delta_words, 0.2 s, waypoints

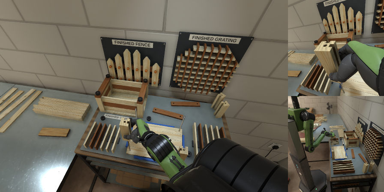R -76 578 315, -71 70 13, 18 0 98, 33, tips 16 21 124, 24 69 126, 5 69 126, -10 43 56. Base. Head -35 47. Camera 1672, 0 73 68, 100 0 0

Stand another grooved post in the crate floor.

R down 5 tipaway 0 close 15t501518496i499491498m500491497r500500500 B500500500
